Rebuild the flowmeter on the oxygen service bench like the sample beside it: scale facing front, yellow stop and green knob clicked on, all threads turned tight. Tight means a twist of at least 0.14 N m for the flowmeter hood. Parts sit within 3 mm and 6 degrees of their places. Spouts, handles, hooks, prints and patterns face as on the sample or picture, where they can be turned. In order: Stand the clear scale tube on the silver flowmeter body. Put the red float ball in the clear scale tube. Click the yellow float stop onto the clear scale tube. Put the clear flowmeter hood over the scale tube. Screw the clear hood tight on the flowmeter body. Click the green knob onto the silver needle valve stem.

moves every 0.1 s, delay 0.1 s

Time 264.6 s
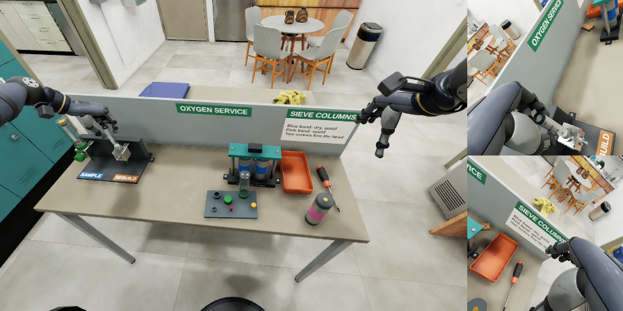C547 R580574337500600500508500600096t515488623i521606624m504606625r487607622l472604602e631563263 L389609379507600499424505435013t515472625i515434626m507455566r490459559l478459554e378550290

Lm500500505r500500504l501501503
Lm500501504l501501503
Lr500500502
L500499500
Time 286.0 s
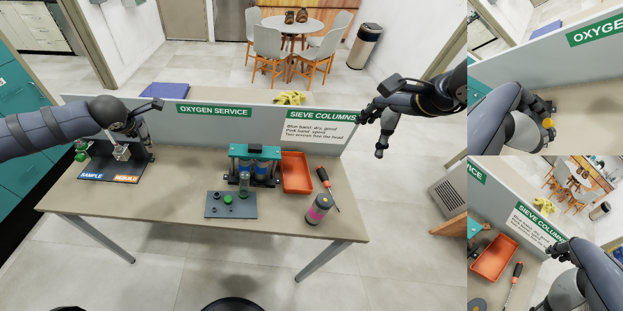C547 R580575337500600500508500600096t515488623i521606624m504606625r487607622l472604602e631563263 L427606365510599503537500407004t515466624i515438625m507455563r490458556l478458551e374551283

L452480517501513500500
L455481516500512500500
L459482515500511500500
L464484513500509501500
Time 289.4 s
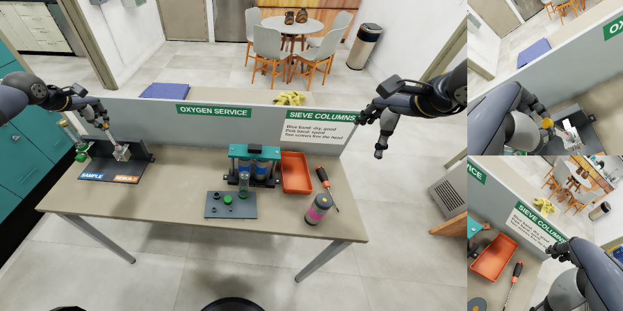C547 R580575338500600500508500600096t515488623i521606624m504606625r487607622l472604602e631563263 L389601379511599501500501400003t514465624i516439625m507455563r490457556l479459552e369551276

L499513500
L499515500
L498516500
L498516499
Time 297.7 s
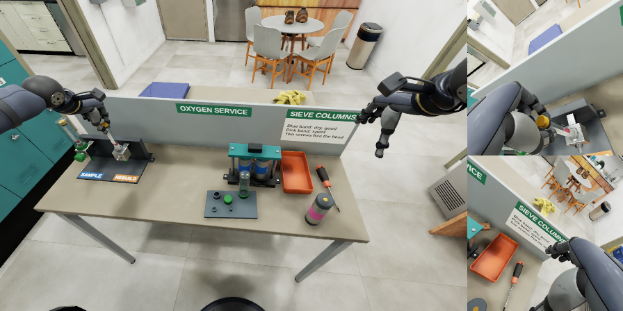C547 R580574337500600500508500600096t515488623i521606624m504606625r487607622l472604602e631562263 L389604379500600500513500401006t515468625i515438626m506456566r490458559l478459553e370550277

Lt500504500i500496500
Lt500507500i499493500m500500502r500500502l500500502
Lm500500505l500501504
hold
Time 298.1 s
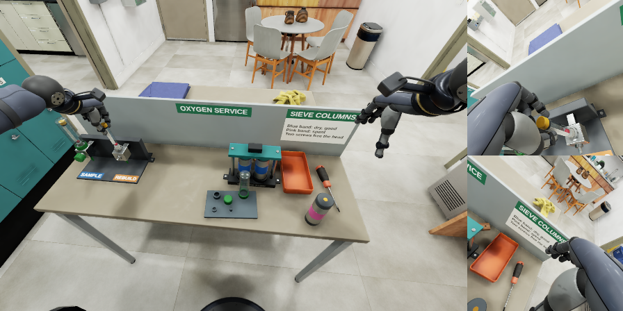C547 R580574337500600500508500600096t515488623i521606624m504606625r487607622l472604602e631562263 L389604379500600500513500401014t515473625i515433626m506456567r490459560l478459554e371550277

Li500499500m500500505r500500502l501501504
Lm500500502r500500502l501501503
Lm500500502
Lm500500502r500500502
Lr500500502
hold
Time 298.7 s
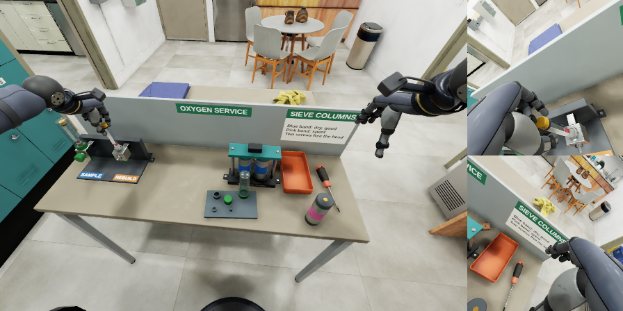C547 R580574337500600500508500600096t515488623i521606624m504606625r487607622l472604602e631562263 L389604379500600500513500401017t515476624i515430626m507457574r490459564l479461559e371550277

Lr500501501
L500496499r500501501
L500490499
L500485500
L500481500r500500501
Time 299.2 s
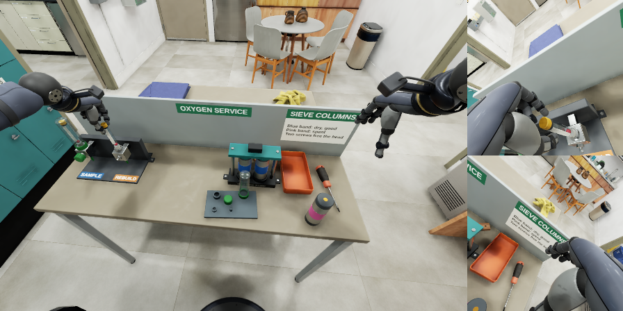C547 R580574337500600500508500600096t515488623i521606624m504606625r487607622l472604602e631562263 L389601379500600500513500401017t515476624i515430626m507457574r490460565l479461559e370549277

L500481500
L500483500
L500486499
L500489500
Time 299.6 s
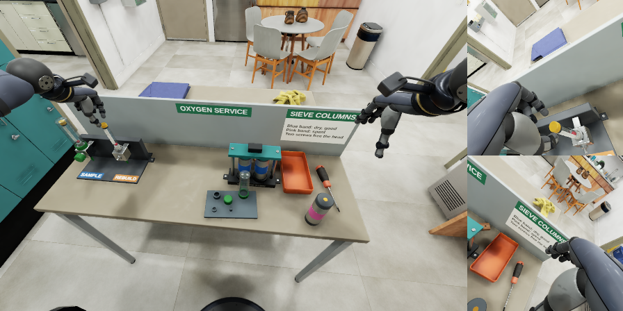C547 R580574337500600500508500600096t515488623i521606624m504606625r487607622l472604602e631562263 L389594379500600500513500401017t515476624i515430626m507457574r490460566l479461559e370548277

L500493500
L500497500
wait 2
Lt500501500i500499500m500500501
Lt500509502i501490502m499499512
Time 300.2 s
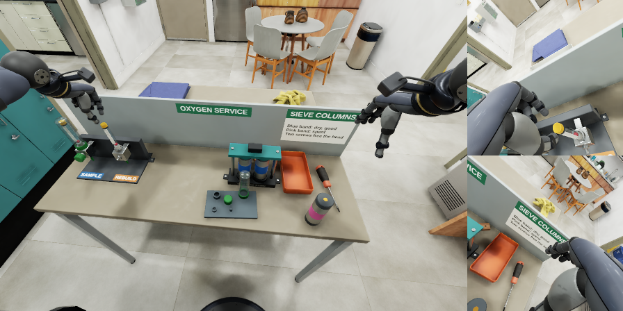C547 R580574337500600500508500600096t515488623i521606624m504606625r487607622l472604602e631562263 L389591379500600500513500401017t515476624i515430626m507457574r490460566l479461559e370547277

Lt500522502i502478502m498487534
Lt500531499i505470499m498458547
Lt501528497i504476497m499446539
Li507485496m502450518
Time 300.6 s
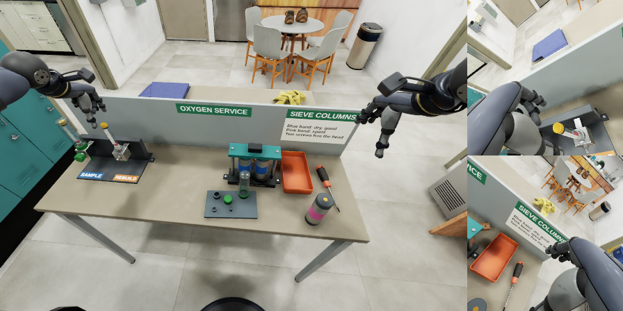C547 R580574337500600500508500600096t515488623i521606624m504606625r487607622l472604602e631562263 L389591379500600500513500401065t515500626i518404627m504435617r490460566l479461559e370547277

Lm502472503
Lm502487499
Lt500501500
Lm500498500
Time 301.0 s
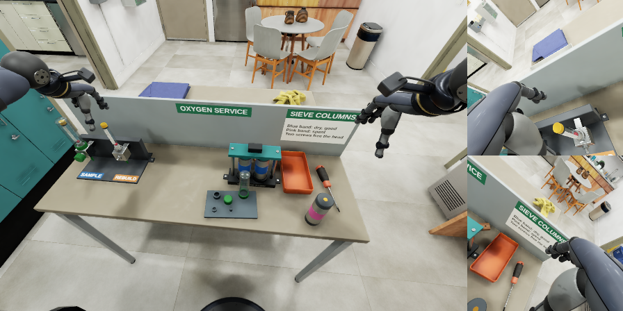C547 R580574337500600500508500600096t515488623i521606624m504606625r487607622l472604602e631562263 L389591379500600500513500401096t515512623i524398626m506395625r490460566l479461559e370547277

hold
L504500498t500493502i500505500m500508500
L511502495500498500500t500487502i500510500m500512500
L519504492500496500500t500487501m500512500e500498500
L527506489499495500500t500489500i500504498m500512500e501497502
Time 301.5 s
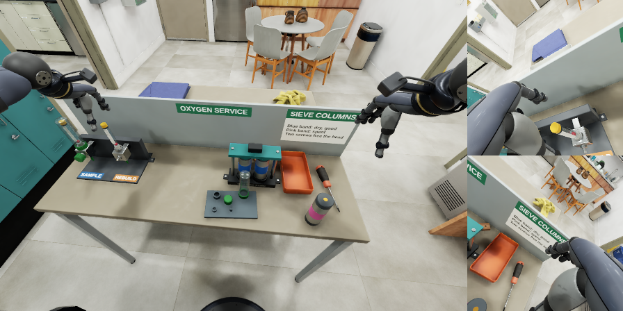C547 R580574337500600500508500600096t515488623i521606624m504606625r487607622l472604602e631562263 L391592378500600500514500401089t515507625i523404627m506400625r490460566l479461559e370547277

L535506487500494500500t499492499i500506499m500512500e501499502
L541509484500493500500t500489500i500510500m500512500e503501506
L546510482500492500500t500498500i500501500m500501500e505500509
L548510481500492500500t500494500i500502500m500502500r500500498l500500499
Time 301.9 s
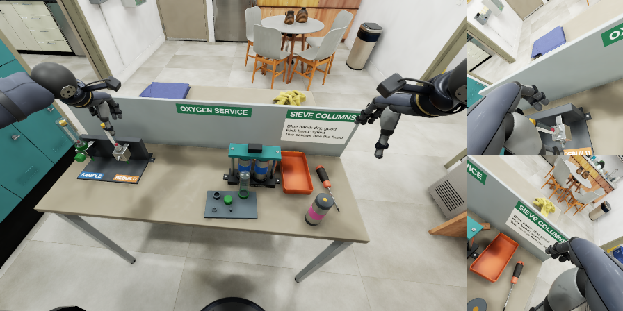C547 R580575337500600500508500600096t515488623i521606624m504606625r487607622l472604602e631562263 L406595372500600500523500403064t515493624i523413626m506415625r490460566l479461559e371547278

L549510481499491500500i500504500m500503500r500501500l500500501
L550510482499491500500t500497500i500504500r500501500
L551511483500491500500t500497500i500504500r500500501l500500501
L551511483500491500500t500497500i500500499e523501530
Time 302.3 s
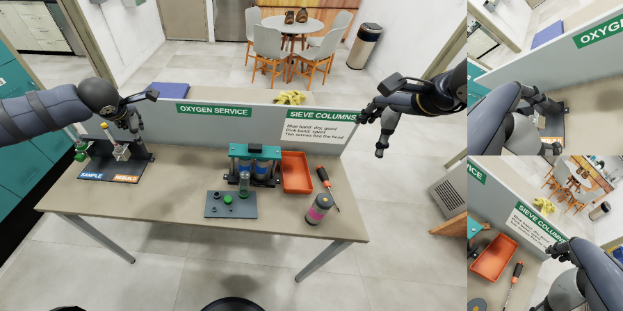C547 R580574337500600500508500600096t515488623i521606624m504606625r487607622l472604602e631562263 L427599364500600500536500407055t515488624i523418626m506419625r490460566l479461560e376548286

L551511484499491500500t500494499i500502499m500503499r500499498l500500498e528501533
L551510486500491500500t500499500i500501500m500501500r500499500l500500499e535503536
L552511486500491500500t500501500m500499500e538506534
L552511487500491499500m500498500r500500501l500500501e544507533
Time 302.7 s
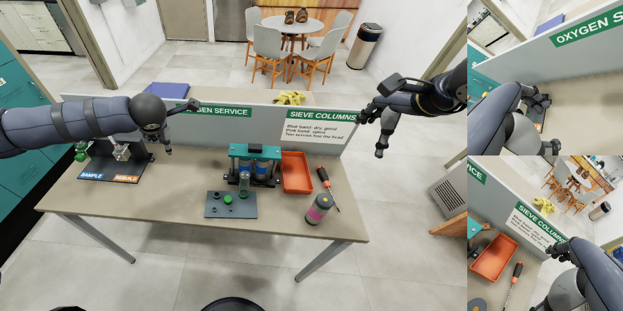C547 R580575337500600500508500600096t515488623i521606624m504606625r487607622l472604602e631562263 L449604357500600500548500412049t515484624i523419625m506421625r490460565l478461559e388549300

L552511489499491499500m500499500
L552511490499492500500
L552511490500492500500e553505524
L552511491500492500500e557491521
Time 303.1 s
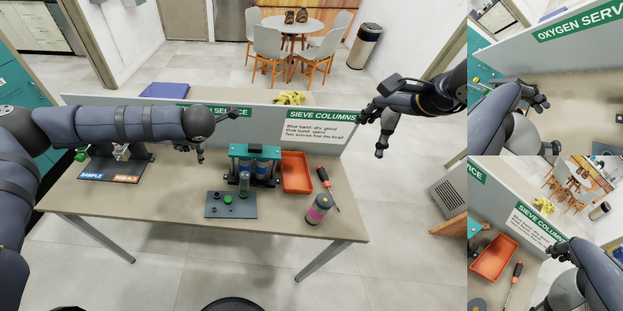C547 R580575337500600500508500600096t515488623i521606624m504606625r487607622l472604602e631562263 L472609352500600500559500419052t515486624i523419626m506419625r490459566l478461560e408553314

L549510492500492500500e557482517
Re499503501 L545508493500492500500e554484511
L540507494500493500500e546495506
L535507495500494500500e540505503
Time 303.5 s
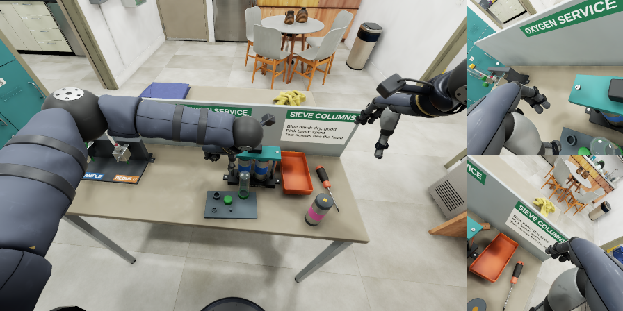C547 R580575337500600500508500600096t515488623i521606624m504606625r487607622l472604602e631563263 L493614349500600500569500427052t515486624i523419626m506420625r490459566l478461560e433548321

L529508495500495500500e534508501
L523509496500496499500
L516509497500497499500
L508510499500497500500
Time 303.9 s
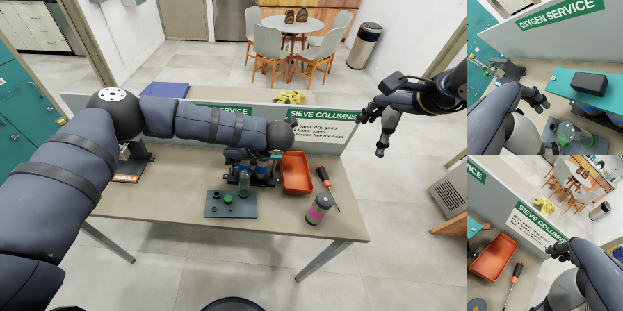C547 R580574337500600500508500600096t515488623i521606624m504606625r487607622l472604602e630563263 L506616347500600500574500433052t515486624i523419626m506420625r490459566l478461560e448550322

L502509500
L500505500
hold
hold
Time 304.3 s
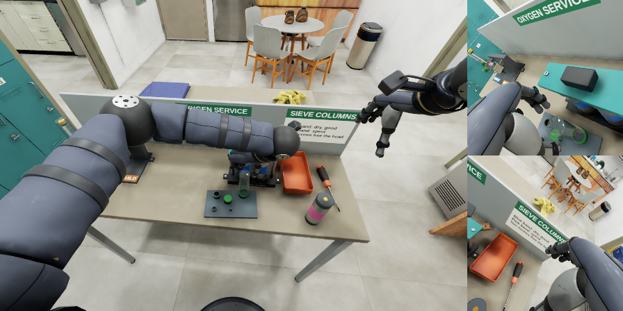C547 R580574337500600500508500600096t515488623i521606624m504606625r487607622l472604602e631563263 L509620347500600500576500435052t515486624i523419626m506420625r490459566l478461560e451553321

hold
L499506500
L499513501
L499516501
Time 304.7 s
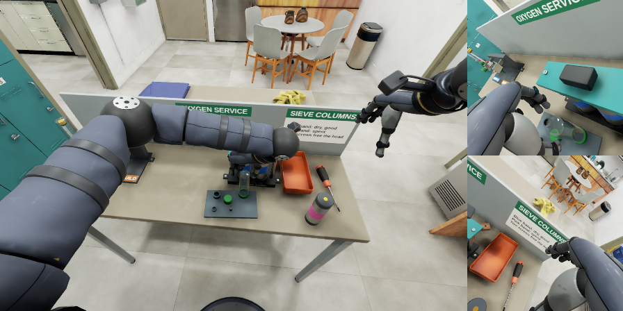C547 R580574337500600500508500600096t515488623i521606624m504606625r487607622l472604602e631563263 L508622347500600500576500435052t515486624i523419626m506420625r490459566l478461560e451553321

L499516500
L500513499
L500509500
L500505500
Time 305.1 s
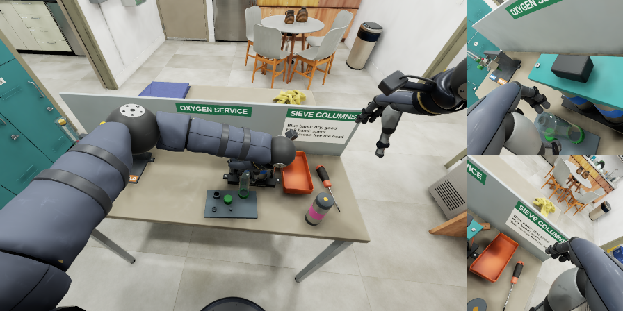C547 R580574337500600500508500600096t515488623i521606624m504606625r487607622l472604602e631563263 L508628347500600500576500435052t515486624i523419626m506420625r490459566l478461560e452557321

hold
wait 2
Lt500495500i500505500m500505500
hold
Lt500495500i500505500m500505500
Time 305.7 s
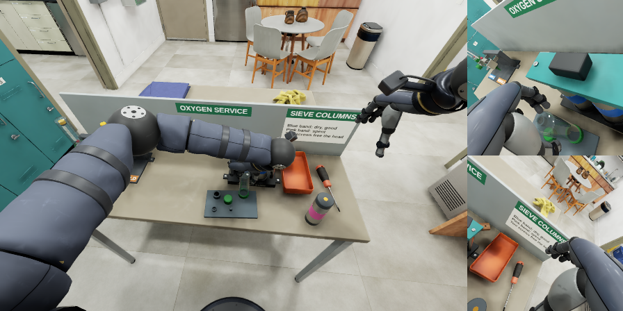C547 R580574337500600500508500600096t515488623i521606624m504606625r487607622l472604602e631563263 L508629347500600500576500435050t515486624i523420626m506420625r490459566l478461560e452558321

Lt500496500i500505500m500505500
Lt500496500i500505500m500505500
Lt500496500i500505500m500505500
Lt500496500i500505500m500505500
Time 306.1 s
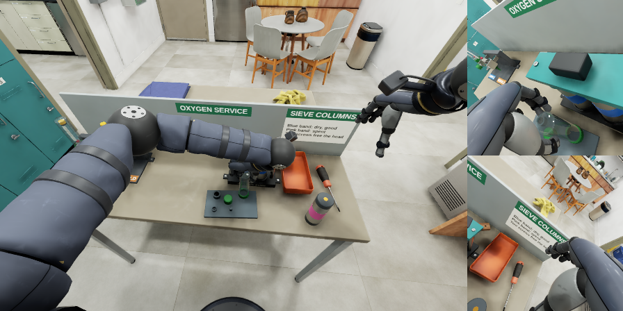C547 R580574337500600500508500600096t515488623i521606624m504606625r487607622l472604602e631563263 L508629347500600500576500435038t515480624i523427626m506427625r490459566l478461560e452558321

Lt500496500i500505500m500505500
Lt500501500i500506500m500505500
Lt500495499i500502499m500502499
Lt501486497i499505498m500504498r500500497l501499498
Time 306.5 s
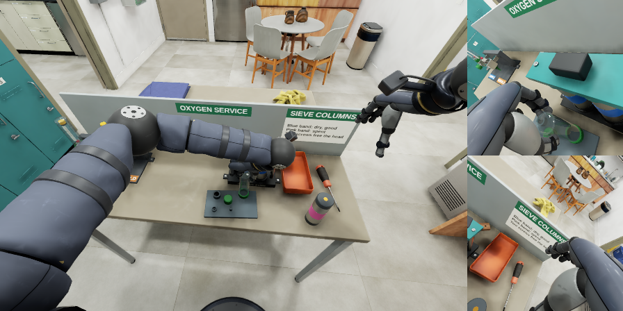C547 R580574337500600500508500600096t515488623i521606624m504606625r487607622l472604602e631563263 L508629347500600500576500435032t515478625i524432626m506432626r490459566l478461560e452558321

Lt502476494i499507498m500506497
Lt502477494i499509498m500508497l501499497
Li499512497m500510496r500500497
Lm499511496l500500498
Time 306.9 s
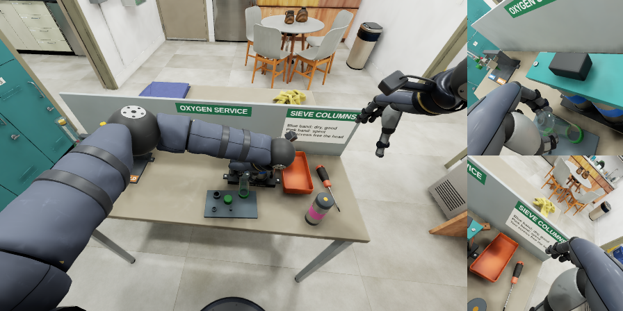C547 R580574337500600500508500600096t515488623i521606624m504606625r487607622l472604602e631563263 L508629347500600500576500435029t515475624i524431626m506431625r490459563l479460558e452558321

Lr500500497l500500498
Lr500500497l500500498
L500495500
L500486500500499500500m500510497r500499497l500499498
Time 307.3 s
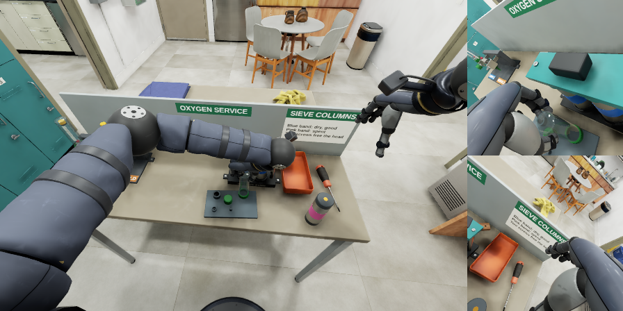C547 R580574337500600500508500600096t515488623i521606624m504606625r487607622l472604602e631563263 L508629347500600500576500435028t515475624i524432625m506432625r490459560l479460555e452558321

L496477501500498500500e494485501
L489471502500498500500e488481502
L479469505500497500500r499499498l500499498e478481502
L467470509500495500500e469480502
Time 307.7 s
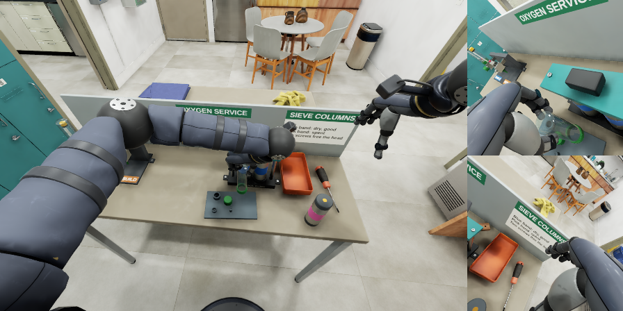C547 R580575337500600500508500600096t515488623i521606624m504606625r487607622l472604602e631563263 L505620348500600500578500437029t515475624i524432625m506432625r490459558l479459553e449554322

L459470512500494500500e466467499
L455472512500495500500e464458495
L454470512500495500500e466455491
L454470512500495500500e465462488
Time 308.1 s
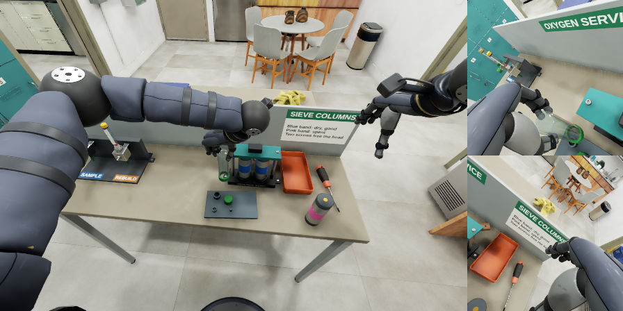C547 R581575337500600500508500600096t515488623i521606624m504606625r487607622l472604602e631563263 L488606352500600500582500443029t515475624i524432625m506432625r490458556l478458551e435540321

L454471512499494500500e464475487
L453472513499494500500e465485487
L453473513500495501500e465487485
L452474513500495501500e467489484
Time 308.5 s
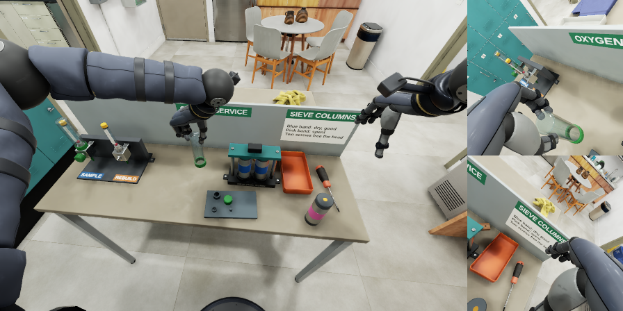C547 R580575337500600500508500600096t515488623i521606624m504606625r487607622l472604602e631563263 L467594358501600500587499450028t515475624i524432625m506432625r490458556l478458551e419528315

L452475513500494500500e469491484
L452476513500494500500e470493483
L451477513500494501500e474494483
L450479513500494501500e476495483
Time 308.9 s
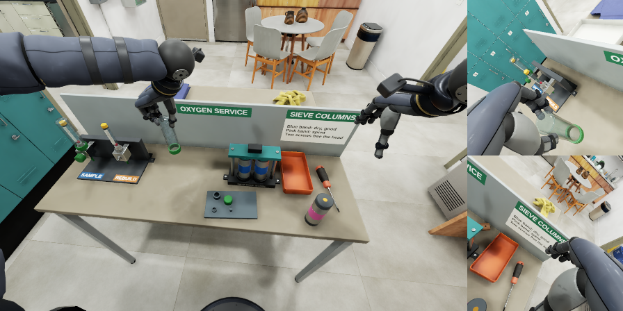C547 R580575337500600500508500600096t515488623i521606624m504606625r487607622l472604602e631563263 L446584364501600500591499458028t515475624i524432625m506432625r490458556l478458551e405524308

L450479514500494500500
L450481514500494500500
L450482514501494501500
L450483513501494501500e487497488
